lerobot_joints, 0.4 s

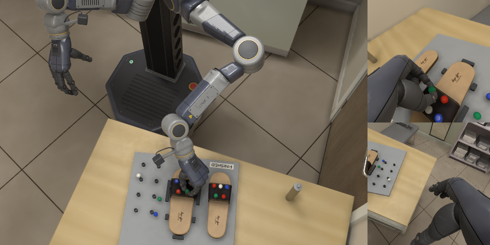R joints -76 82 57 106 -59 -102 -14, 436 38 287, -11 32 -94, 99 10 -8, 96, tips 15 -12 123, 21 106 124, 4 106 125, -13 107 122, -28 104 102. L joints 63 87 -106 82 45 -65 119, 576 461 83, 33 -8 -94, -24 -97 0, 3, tips 15 -34 124, 16 -58 126, 7 -45 63, -10 -42 56, -22 -41 51. Torso joints 498. Camera 895 626 1382, -37 -19 -91, -42 91 -2
{"right_j1.pos": -75.9, "right_j2.pos": 82.3, "right_j3.pos": 57.0, "right_j4.pos": 106.5, "right_j5.pos": -59.1, "right_j6.pos": -101.7, "right_j7.pos": -14.4, "right_grip.pos": 100, "right_thumb_x.pos": 14.9, "right_thumb_y.pos": -12.0, "right_thumb_z.pos": 123.1, "right_index_x.pos": 21.1, "right_index_y.pos": 105.6, "right_index_z.pos": 124.2, "right_middle_x.pos": 3.9, "right_middle_y.pos": 106.3, "right_middle_z.pos": 125.3, "right_ring_x.pos": -12.6, "right_ring_y.pos": 106.7, "right_ring_z.pos": 121.6, "right_little_x.pos": -28.2, "right_little_y.pos": 104.3, "right_little_z.pos": 102.2, "left_j1.pos": 62.6, "left_j2.pos": 86.6, "left_j3.pos": -106.4, "left_j4.pos": 81.9, "left_j5.pos": 45.0, "left_j6.pos": -65.4, "left_j7.pos": 118.8, "left_grip.pos": 3, "left_thumb_x.pos": 15.0, "left_thumb_y.pos": -33.8, "left_thumb_z.pos": 124.1, "left_index_x.pos": 15.7, "left_index_y.pos": -57.9, "left_index_z.pos": 125.7, "left_middle_x.pos": 6.6, "left_middle_y.pos": -44.7, "left_middle_z.pos": 63.0, "left_ring_x.pos": -10.4, "left_ring_y.pos": -41.9, "left_ring_z.pos": 56.3, "left_little_x.pos": -21.9, "left_little_y.pos": -41.4, "left_little_z.pos": 50.8, "t1.pos": 498.4}

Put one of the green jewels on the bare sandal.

{"right_j1.pos": -75.9, "right_j2.pos": 82.3, "right_j3.pos": 57.0, "right_j4.pos": 106.5, "right_j5.pos": -59.1, "right_j6.pos": -101.7, "right_j7.pos": -14.3, "right_grip.pos": 100, "right_thumb_x.pos": 14.9, "right_thumb_y.pos": -12.0, "right_thumb_z.pos": 123.1, "right_index_x.pos": 21.1, "right_index_y.pos": 105.6, "right_index_z.pos": 124.3, "right_middle_x.pos": 3.9, "right_middle_y.pos": 106.3, "right_middle_z.pos": 125.3, "right_ring_x.pos": -12.6, "right_ring_y.pos": 106.7, "right_ring_z.pos": 121.6, "right_little_x.pos": -28.2, "right_little_y.pos": 104.3, "right_little_z.pos": 102.2, "left_j1.pos": 62.4, "left_j2.pos": 85.9, "left_j3.pos": -106.7, "left_j4.pos": 81.4, "left_j5.pos": 44.4, "left_j6.pos": -65.1, "left_j7.pos": 119.0, "left_grip.pos": 0, "left_thumb_x.pos": 16.0, "left_thumb_y.pos": -48.6, "left_thumb_z.pos": 119.4, "left_index_x.pos": 17.7, "left_index_y.pos": -44.1, "left_index_z.pos": 121.0, "left_middle_x.pos": 6.6, "left_middle_y.pos": -44.7, "left_middle_z.pos": 62.8, "left_ring_x.pos": -10.7, "left_ring_y.pos": -42.2, "left_ring_z.pos": 56.1, "left_little_x.pos": -21.5, "left_little_y.pos": -41.4, "left_little_z.pos": 50.7, "t1.pos": 498.5}
